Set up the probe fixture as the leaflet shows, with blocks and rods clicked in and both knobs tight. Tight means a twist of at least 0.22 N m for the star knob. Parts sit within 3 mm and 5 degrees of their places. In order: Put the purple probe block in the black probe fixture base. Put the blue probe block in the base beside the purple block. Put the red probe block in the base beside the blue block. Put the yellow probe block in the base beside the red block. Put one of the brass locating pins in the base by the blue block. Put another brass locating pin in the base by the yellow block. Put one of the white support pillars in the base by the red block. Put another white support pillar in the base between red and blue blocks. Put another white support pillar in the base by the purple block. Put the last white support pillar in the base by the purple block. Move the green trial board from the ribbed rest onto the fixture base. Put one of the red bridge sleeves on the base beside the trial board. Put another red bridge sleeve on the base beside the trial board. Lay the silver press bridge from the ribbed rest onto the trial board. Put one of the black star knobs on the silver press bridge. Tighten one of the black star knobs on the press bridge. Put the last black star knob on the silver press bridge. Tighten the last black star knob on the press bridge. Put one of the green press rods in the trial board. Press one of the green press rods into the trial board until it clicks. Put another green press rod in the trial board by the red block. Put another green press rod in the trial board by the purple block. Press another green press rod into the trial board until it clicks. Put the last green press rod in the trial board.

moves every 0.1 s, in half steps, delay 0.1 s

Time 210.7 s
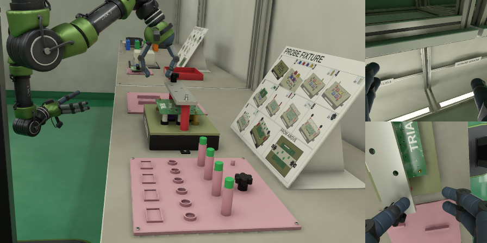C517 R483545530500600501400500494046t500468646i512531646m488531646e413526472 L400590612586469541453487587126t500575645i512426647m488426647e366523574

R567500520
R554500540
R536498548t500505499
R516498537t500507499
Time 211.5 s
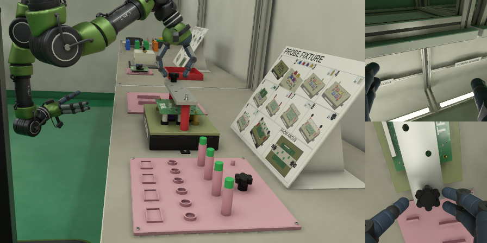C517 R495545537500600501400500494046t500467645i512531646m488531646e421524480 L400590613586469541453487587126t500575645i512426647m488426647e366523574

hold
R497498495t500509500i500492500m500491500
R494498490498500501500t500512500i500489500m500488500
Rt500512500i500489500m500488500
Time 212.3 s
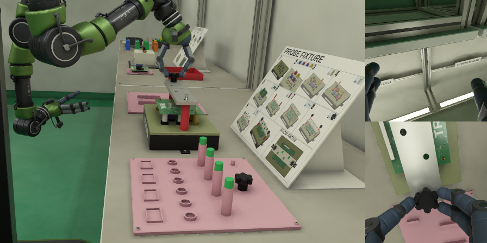C517 R494545536500600500400500501028t500477645i512523646m488522646e421524480 L400590613586469541453487587126t500575645i512426647m488426647e366523574

R499498498500540500500
R497496497500530500500t500521492i500484495m500483495
hold
hold
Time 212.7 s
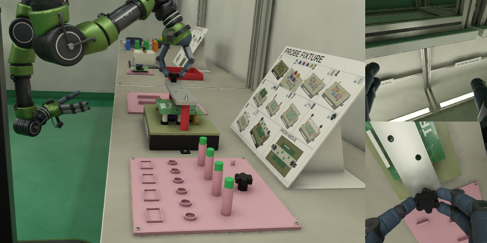C517 R495545536500600500402500518027t500478644i512522646m488522646e422523482 L400590613586469541453487587126t500575645i512426647m488426647e366523574

hold
hold
R497498497500512498500
R497498497500524498500
R497498497500532500500
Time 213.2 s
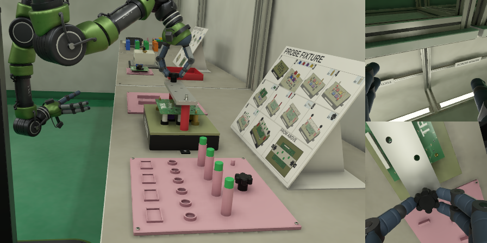C517 R495545536500600500403500524027t500478644i512522646m488522646e423523483 L400590613586469541453487587126t500575645i512426647m488426647e366523574

R499498498500534500500
R499496498500534500500
R497496497500534500500
R497498497498528500500
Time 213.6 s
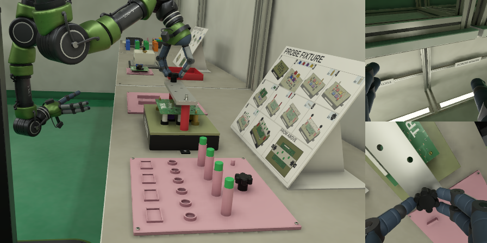C517 R495545536500600501409500541026t500478644i512522646m488520646e425522485 L400590613586469541453487587126t500575645i512426647m488426647e366523574

R495498497498520500500
R495496495500516500500
R495496495500514500500
R497498497500498500500
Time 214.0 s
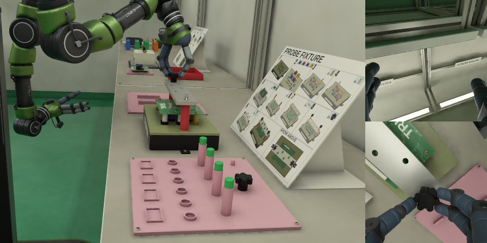C517 R495545537500600500413500550025t500478644i512522646m488519646e425522486 L400590613586470541453487587126t500575645i512426647m488426647e366523574

hold
hold
hold
hold
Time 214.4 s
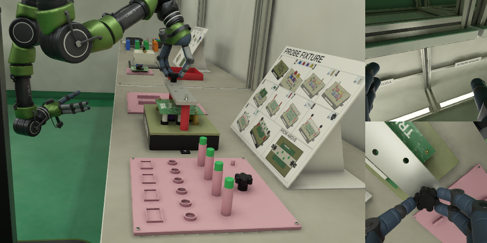C517 R495545537500600500412500547025t500478644i512522646m488518645e425522486 L400590613586469541453487587126t500575645i512426647m488426647e366523574

R499498498500500500500
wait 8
Rt500511497i500491498m500494498
Rt500499500i500499500m500499500
Rt500499500i500501500m500501500
Rt500498500i500503500m500502500
Rt500497500i500504500m500504500
Rt500495500i500505500m500508500
Rt500494500i500503500m500509500
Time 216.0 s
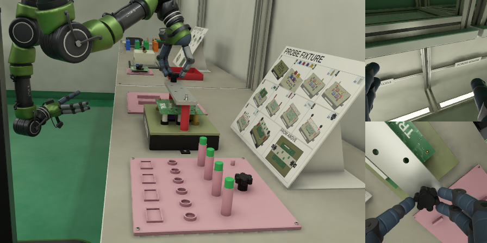C517 R495545537500600500412500547035t500474645i512527646m488523646e425522486 L400590613586469541453487587126t500575645i512426647m488426647e366523574

Rt500496500i500502500m500506500
hold
Rt500499501m500501501
R498490500
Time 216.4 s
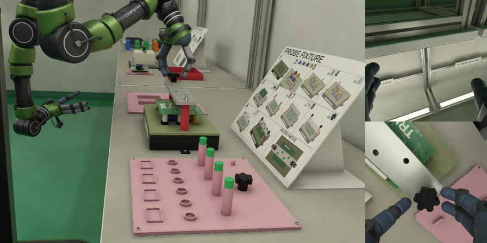C517 R495545537500600500412500547043t500469645i512529646m488530646e425522486 L400590613586469541453487587126t500575645i512426647m488426647e366523574

R497474497500502500500
R499462487
R505460472500504500500
R515468446500506500500
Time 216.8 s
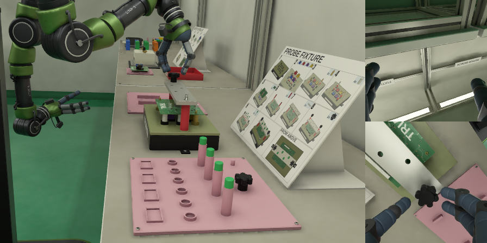C517 R495539534500600500413500549043t500469646i512529646m488530647e426521487 L400590613586469541453487587126t500575645i512426647m488426647e366523574

R524478417500508500500
R530490394500510500500
R535500379500514500500
R537508373500516500500
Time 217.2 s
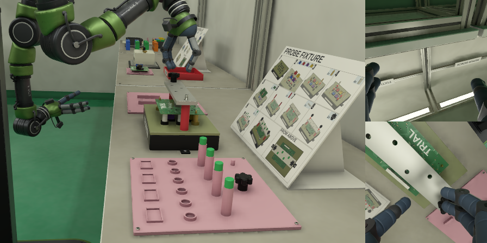C517 R500537519500600501415499553043t500469646i512529646m488530647e426523481 L400590613586469541453487587126t500575645i512426647m488426647e366523574

R537512371498518500500
R537512373499518498500
R537512373499520498500
R537512373499522498500
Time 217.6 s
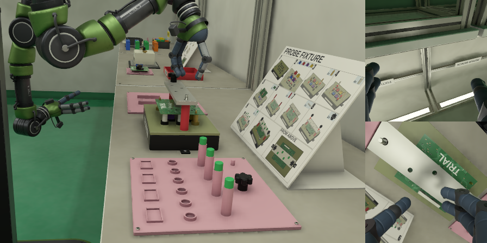C517 R507540498500600501422500562043t500469646i512529646m488530647e425524474 L400590613586469541453486587126t500575645i512426647m488426647e366523574

R537512373498522500500
R537514373498522500500
R537518373498522500500
R536528377500524500500
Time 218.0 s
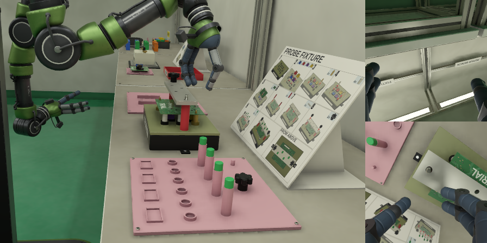C517 R514542476500600500430500572043t500469646i512529646m488530647e426524470 L400590613586469541453486587126t500575645i512426647m488426647e366523574

R535536379500522500500
R533544380498522500500
R535548381499520498500
R534550383499520498500
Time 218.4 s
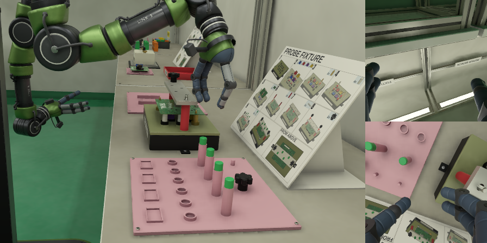C517 R520549456499600501440499580043t500469646i512529646m488530647e429523466 L400590612586469541453486587126t500575645i512426647m488426647e366523574

R534550383499518498500
R534550383498518500500
R534550383498516500500
R533548387499514498500
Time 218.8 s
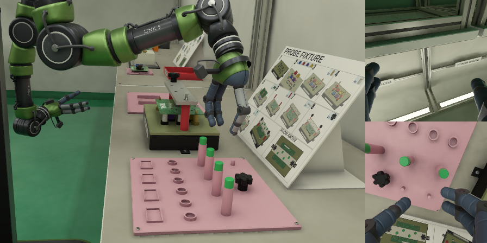C517 R526558435499600501449499586043t500469646i512529646m488530647e434522461 L400590612586469541453486587126t500575645i512426647m488426647e366523574

R532546392499512498500
R526540410499510498500
R521530431
R513518456498504500500
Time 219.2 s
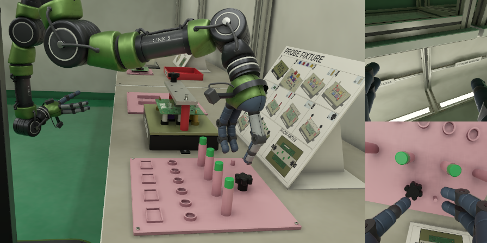C517 R531566419500600501455499589043t500469646i512529646m488530647e440519456 L400590612586469541453486587126t500575645i512426647m488426647e366523574

R506508477
hold
hold
hold
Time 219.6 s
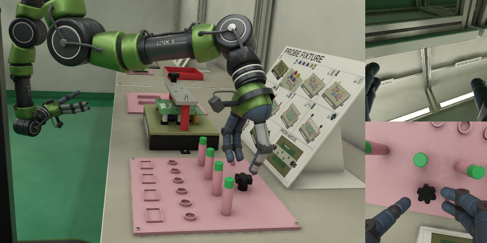C517 R532567416500600500455500590043t500469646i512529646m488530647e442518455 L400590612586469541453486587126t500575645i512426647m488426647e366523574

hold
hold
R498498501
R497496503
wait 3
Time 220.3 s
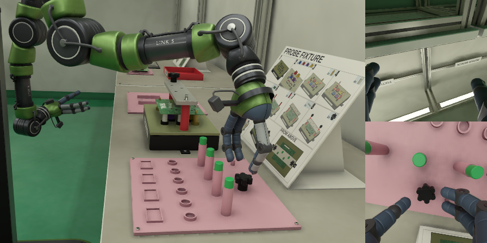C517 R532567416500600500455500590043t500469646i512529646m488530647e442519455 L400590612586469541453486587126t500575645i512426647m488426647e366523574

R501510502
R505522503
R505532503500498498500
R504536501
R500534502
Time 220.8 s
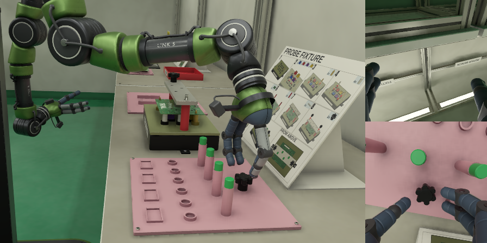C517 R533570417500600500455500589043t500469646i512529646m488530647e442518455 L400590612586469541453486587126t500575645i512426647m488426647e366523574

R500528500
hold
hold
R498500501
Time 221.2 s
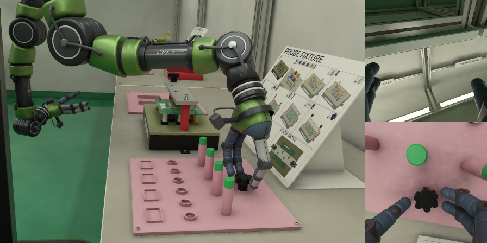C517 R534575417500600500455500589043t500469646i512529646m488530647e442518455 L400590612586469541453486587126t500575645i512426647m488426647e366523574

hold
hold
Rt500509500i500492501m500491500
Rt500513500i500489501m500487500
Ri500489500
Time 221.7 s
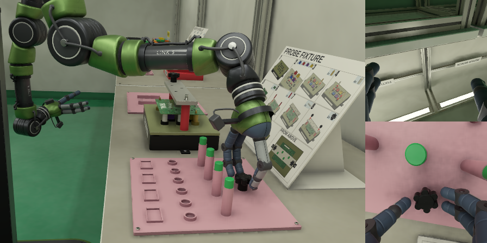C517 R534575417501600500455500589031t500476646i512524647m488523647e442519455 L400590612586469541453486587126t500575645i512426647m488426647e366523574

Rt500503499i500498499m500498499
R498500500t500506497i500496498m500496498
hold
R498490500t500508497i500493498m500493498
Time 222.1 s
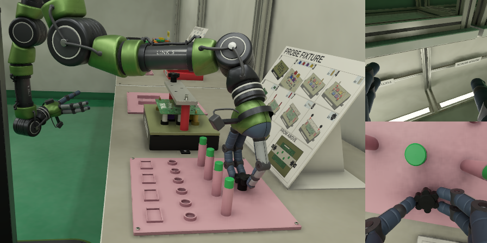C517 R534575417501600500455500589029t500477645i512524647m488522647e442518455 L400590612586469541453486587126t500575645i512426647m488426647e366523574

R498474500t500508498
R494460509
R486456525500496500500
R474454549500488500500
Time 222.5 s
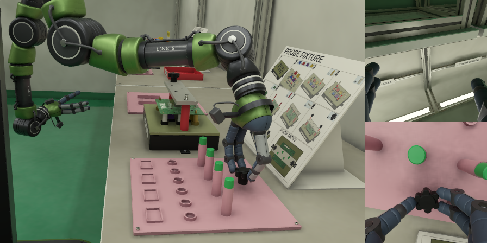C517 R533570418501600500454500589028t500477645i512523647m488522647e441519456 L400590612586469541453486587126t500575645i512426647m488426647e366523574

R464450572500480500500
R454444590500472500500
R450440599500466502500
R447440602500460502500
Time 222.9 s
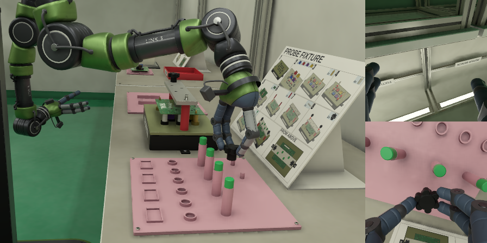C517 R526561432501600500442501581028t500477645i512523647m488522647e432522461 L400590612586469541453486587126t500575645i512426647m488426647e366523574

R446440604501458502500
R448442605502456500500
R449442603502454500500
R449440603502454500500
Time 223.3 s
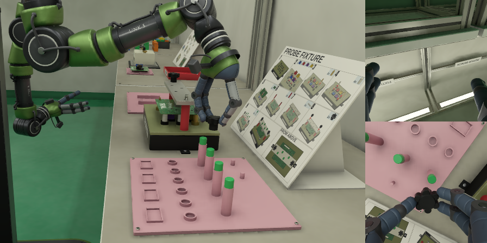C517 R516550452501600500421501561028t500477645i512523647m488522647e423525464 L400590612586469541453486587126t500575645i512426647m488426647e366523574

R446440604501456502500
R449442603501462502500
R451448599502466500500
R457460584502474500500
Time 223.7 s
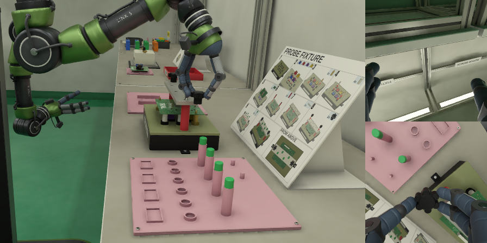C517 R509542467500600500410500544028t500477645i512523647m488522647e417526466 L400590613586469541453486587126t500575645i512426647m488426647e366523574

R466474566502482500500
R477486544500488502500
hold
R496498509
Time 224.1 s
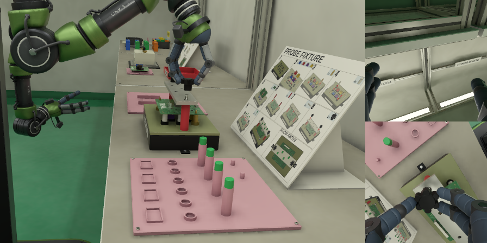C517 R504538476500600499407500536028t500477645i512523647m488522647e415526467 L400590613586469541453487587126t500575645i512426647m488426647e366523574

R498500501502500500500
hold
hold
hold
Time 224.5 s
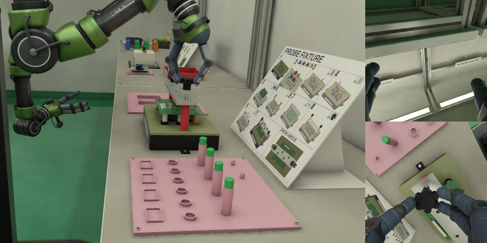C517 R504538476500600500407500536028t500477645i512523647m488522647e415526467 L400590613586469541453486587126t500575645i512426647m488426647e366523574

R500502500
R500506500
R498508500
R498508500
R498508500
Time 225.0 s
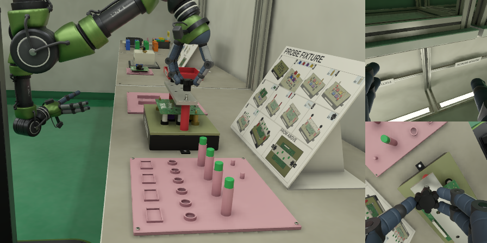C517 R504540476500600500407500536028t500477645i512523647m488522647e414526467 L400590613586469541453486587126t500575645i512426647m488426647e366523574

R499508498
R499510498
R498512500
R500512500
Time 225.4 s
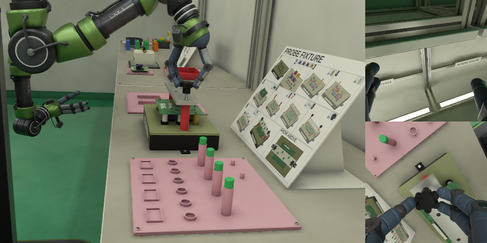C517 R504541476500600500407500536028t500477645i512523647m488522647e413526467 L400590613586469541453486587126t500575645i512426647m488426647e366523574

R498512500
R498512500
R498512500
R498512500
